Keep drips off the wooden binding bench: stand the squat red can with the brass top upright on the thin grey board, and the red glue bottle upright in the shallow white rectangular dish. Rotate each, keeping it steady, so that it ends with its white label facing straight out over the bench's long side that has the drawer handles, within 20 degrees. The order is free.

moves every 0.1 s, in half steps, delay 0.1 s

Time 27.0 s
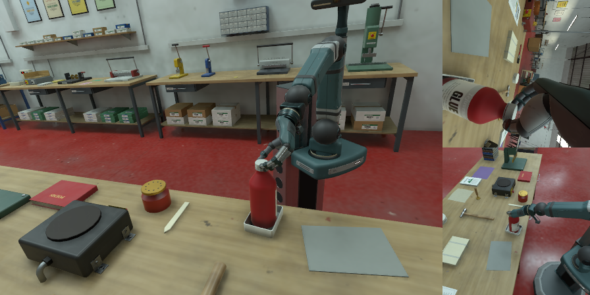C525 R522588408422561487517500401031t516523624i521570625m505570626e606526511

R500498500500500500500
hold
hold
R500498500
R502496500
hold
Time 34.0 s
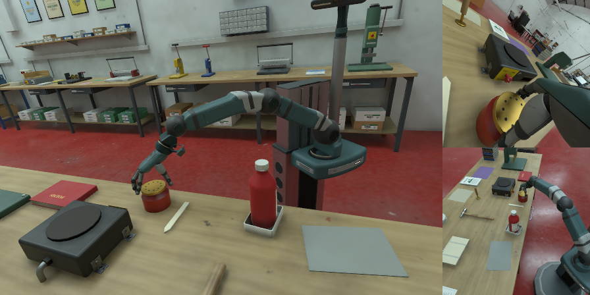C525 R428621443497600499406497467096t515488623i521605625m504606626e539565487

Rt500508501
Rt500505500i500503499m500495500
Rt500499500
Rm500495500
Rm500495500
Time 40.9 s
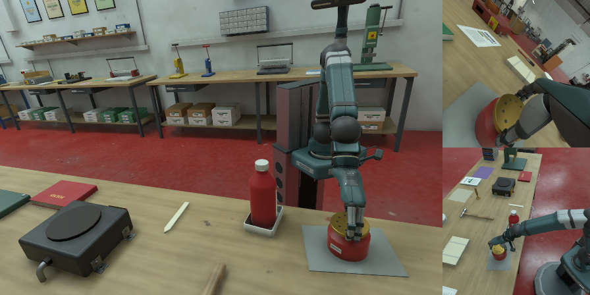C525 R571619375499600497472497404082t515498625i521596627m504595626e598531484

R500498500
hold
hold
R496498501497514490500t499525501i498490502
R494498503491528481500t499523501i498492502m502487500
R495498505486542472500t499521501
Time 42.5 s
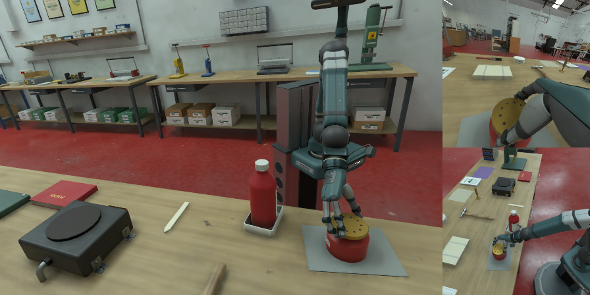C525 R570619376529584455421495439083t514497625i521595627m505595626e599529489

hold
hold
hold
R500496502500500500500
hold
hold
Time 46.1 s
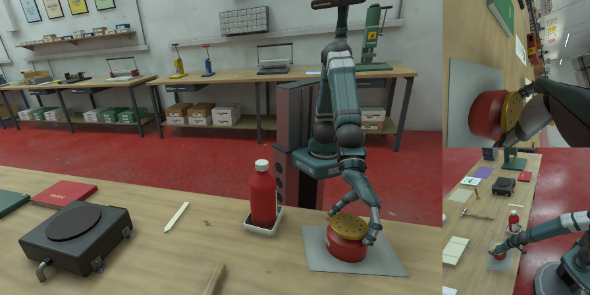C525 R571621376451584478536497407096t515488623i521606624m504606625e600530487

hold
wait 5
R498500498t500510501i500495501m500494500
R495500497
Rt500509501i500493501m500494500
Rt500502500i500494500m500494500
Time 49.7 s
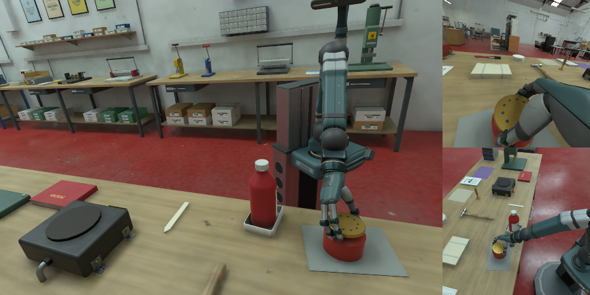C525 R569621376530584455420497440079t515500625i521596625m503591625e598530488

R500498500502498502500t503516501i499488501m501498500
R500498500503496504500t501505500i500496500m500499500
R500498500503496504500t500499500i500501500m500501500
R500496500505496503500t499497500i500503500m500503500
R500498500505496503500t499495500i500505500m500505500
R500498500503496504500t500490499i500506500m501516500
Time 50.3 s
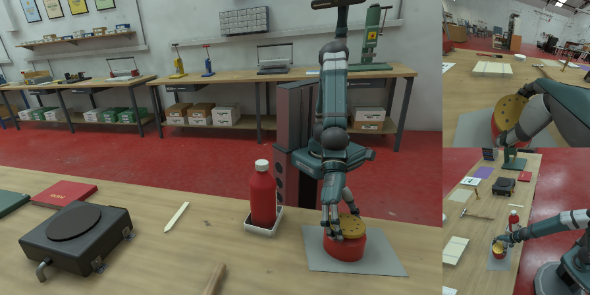C525 R569621376529587459422497438083t515497624i522598625m503593625e598530488

R500498500503494504500i499505499m501515499
R500494500505494503500i500504499m501513499
R500476500m500502500
R501454506502498502500i500503499m500497501
R505430523505492507500
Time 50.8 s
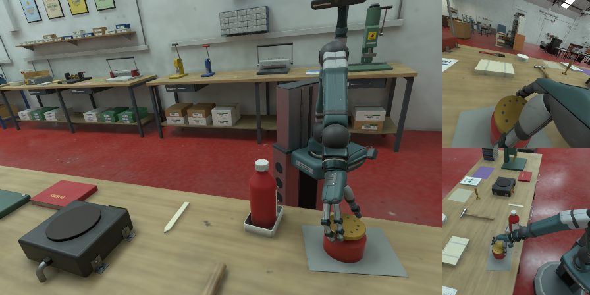C525 R570619375528589463424497435096t515488623i521603625m504611625e599530488

R512416541510484513500i500502499
R519422560517476518500
R523436571519472521500
R521454562517474520500
R517468546514480514500
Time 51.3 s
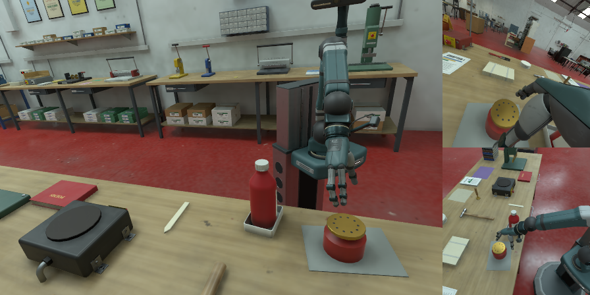C525 R573600388521595477437495423096t515488623i521602625m504607626e604527505

R509484523509490507500
hold
hold
hold
R500500500500500500500
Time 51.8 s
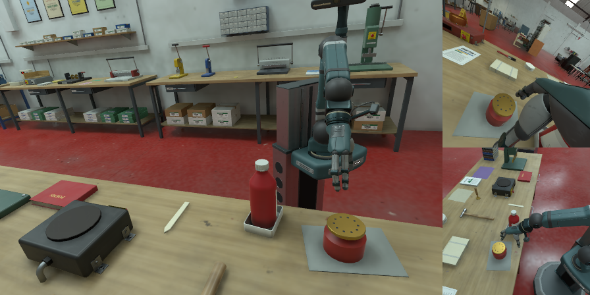C525 R575596395517597485444496417096t515488623i521602626m504607626e606526511

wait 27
R499504494501494504500
R498506488503488510500
R495510477504480516500
R493514467505470523500
R491520455509458533500
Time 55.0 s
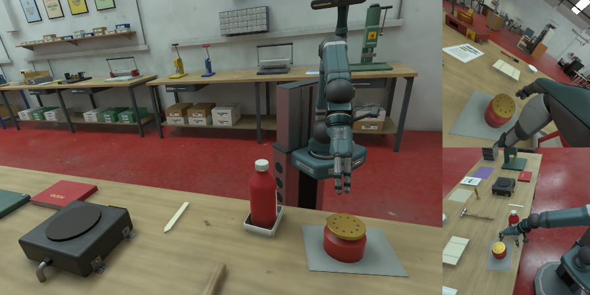C525 R574597392511599488452495412096t515488623i521602625m504607626e605527508

R490522445512450539500
R488524445510450539500
R489524453507456535500
R493520465506464527500
R497518476505474519500
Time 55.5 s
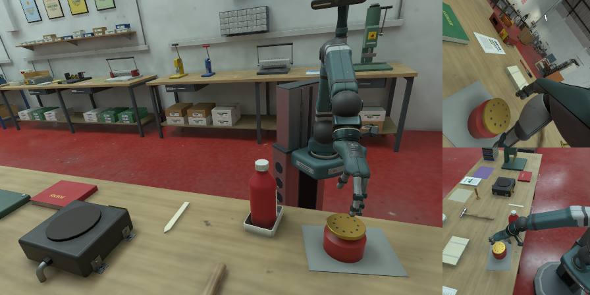C525 R570603380481598496494494400096t515488623i521602625m504607626e601528493

R498512486502486512500
R499508494
R500502498498498502500
hold
R500500502500500500500
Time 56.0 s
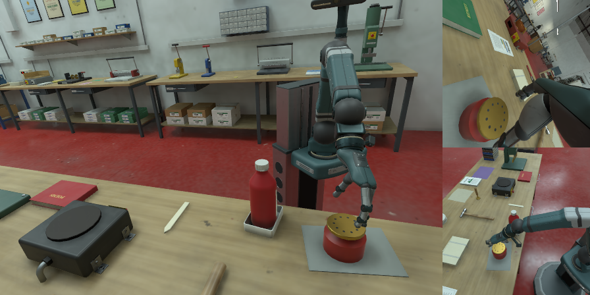C525 R569606376472596495508497400096t515488623i521602625m504607626e600530489

hold
R500500500
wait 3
R500520500
R500540498
R500554498
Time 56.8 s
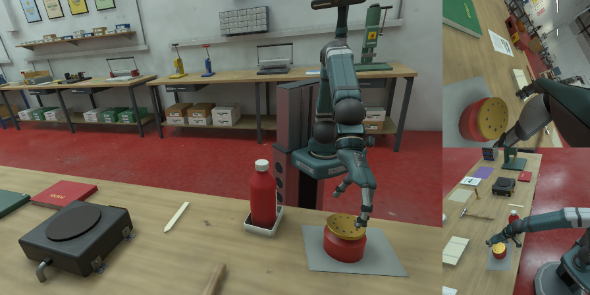C525 R569607376472596495508497400096t515488623i521602625m504607626e600530488

R500558498
R500548500
R500534500
R500516500
R500504500
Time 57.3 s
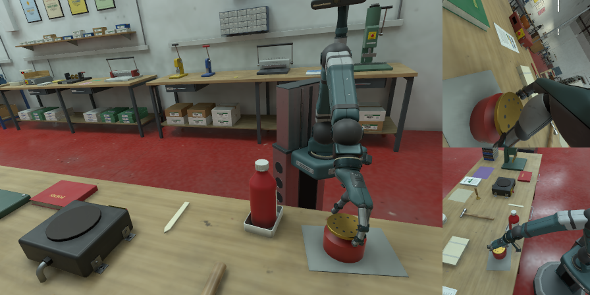C525 R569620376472596495508497400096t515488623i521602625m504607626e599531483

Ri500504499
hold
hold
Rt500510502i500495501m500495500
Ri500491502
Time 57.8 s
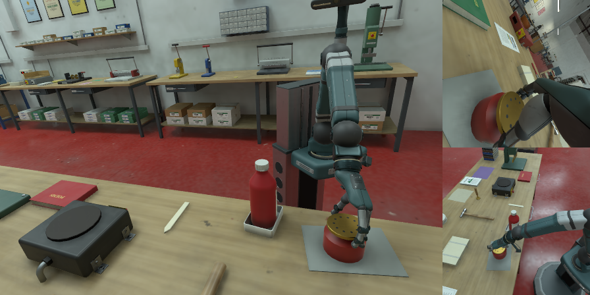C525 R569621376472596495508497400096t515488623i521606624m504607626e598531483

Rt500509501i500492501
Rt500501500i500495500m500496500
Rt500499500i500496500m500496500
Ri500502500m500496500
Rm500495500
Rm500495500
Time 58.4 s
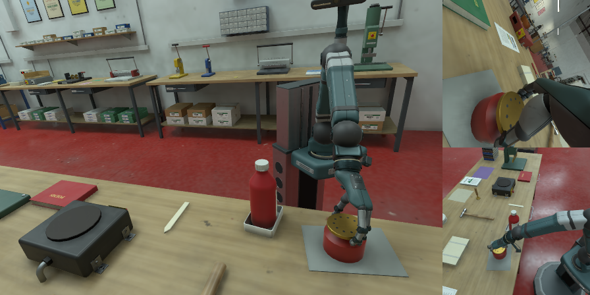C525 R569621376472596495508497400089t515494624i521597625m504598625e598531483

Rm500495500
Rt500504501i500498501m500499500
Rt500512502i500493501m500498500
Rt500520502i500488502m500495500
R500500500500502498500t500522502i500488501m500493500
R498500498501512490500i499488501m500492499
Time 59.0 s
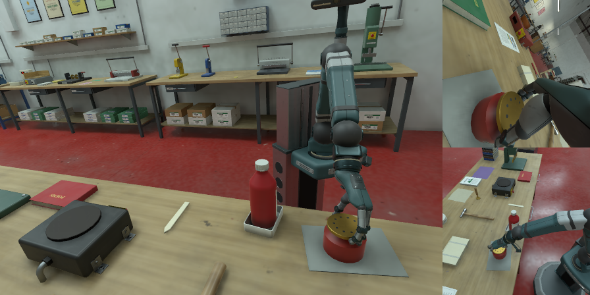C525 R569621376472596495508497400084t515497625i521596626m504596625e598531483

R496498499501522482500t501519501m500492500
R494498499498534474500
R494496501495544466500t502519501
R494496501493548465500
R492496501491548465500
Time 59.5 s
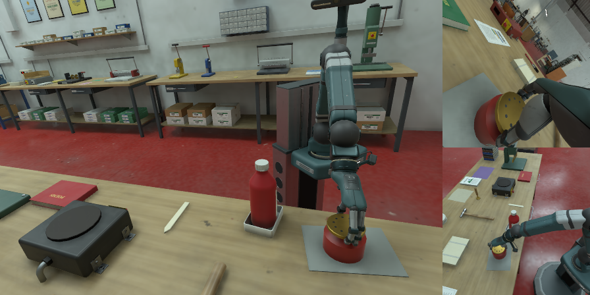C525 R568621376490599498483496402083t514498625i521596626m504596625e598532482

R494498503487548466500
R495498505483546468500
R497498505484540472500
R499498504487530480500
R498498502492516489500
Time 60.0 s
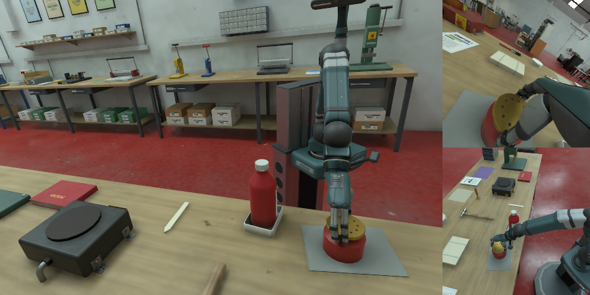C525 R568621376517597484443497418083t514498625i521596626m503595625e597531484

Rt504519501
hold
hold
R500496500500498502500t501509501i499494501m501497500
R500496500501496504500t499500500i500499500m500501500
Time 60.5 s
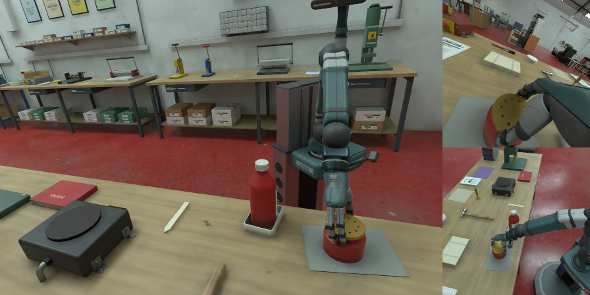C525 R568621376521596480437497422082t515498625i521596626m503594625e597531485

R502496500503496504500t499498500i500502500m500502500
R502498500503496504500t499497500i500503500m500504500
R502500500503494504500t499493499i500507499m500511500
R502500500503494504500t500493499i500507499m501511500
R500500500503496504500m501507500
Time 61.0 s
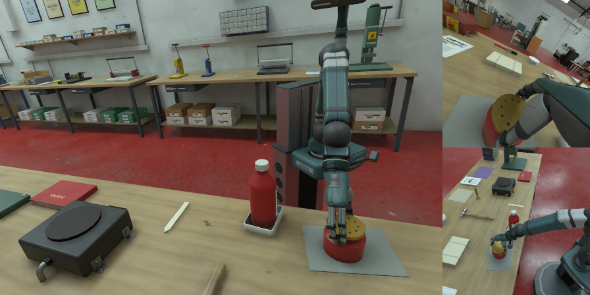C525 R568620376518597482441497419092t514493624i521600626m503600626e597531485

R500496500503496504500
R500476502
R503454506500498502500i500502499
R507430521503494504500
R512418541505492505500
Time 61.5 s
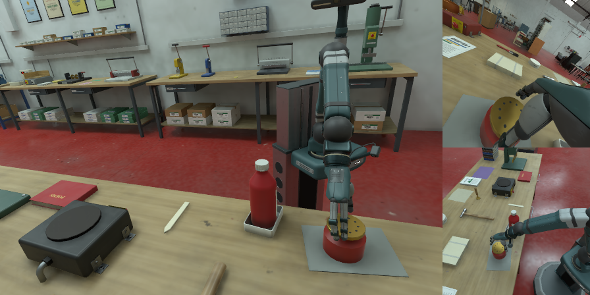C525 R568616376517597484444496417096t515488623i521603625m504607626e598530487

R519424562505488509500
R523436573506484511500
R520454566507486509500
R515468548507490507500
R507484523505494503500
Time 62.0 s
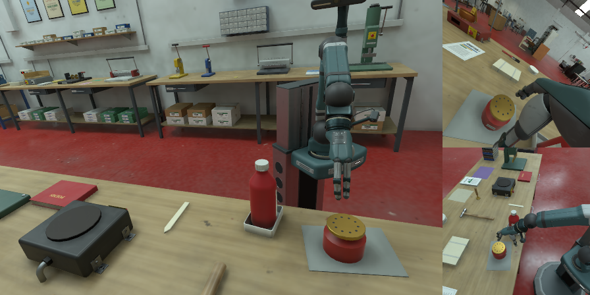C525 R573597392510599490453496412096t515488623i521602626m504607626e604527506

R503496506
hold
R500500500500500500500
hold
R500500500
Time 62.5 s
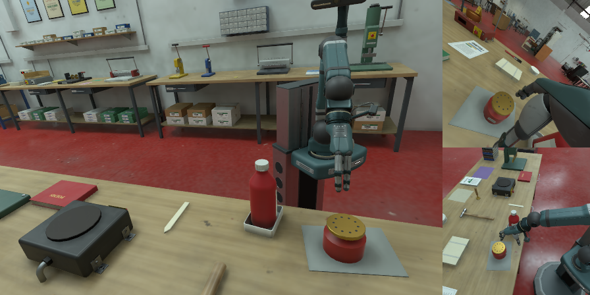C525 R573595395509599492456497410096t515488623i521602626m504607626e605526509

hold
hold
hold
hold
hold
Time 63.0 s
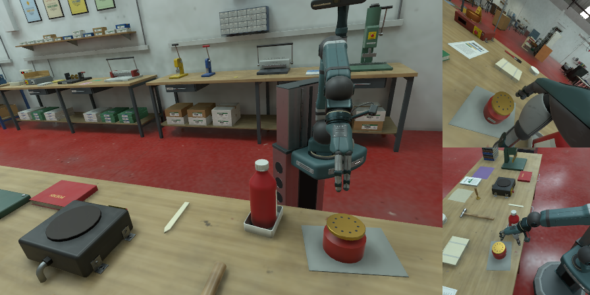C525 R573595395509599492456497410096t515488623i521602626m504607626e605526509

hold
hold
hold
hold
hold
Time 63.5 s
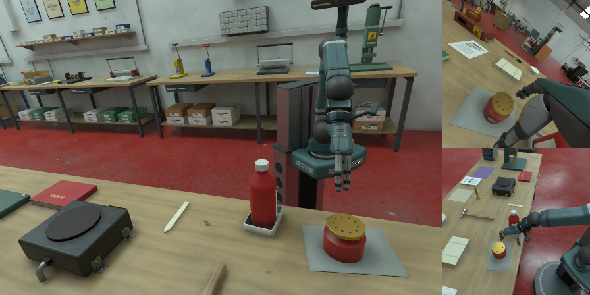C525 R573595395509599492456497410096t515488623i521602626m504607626e605526509

done
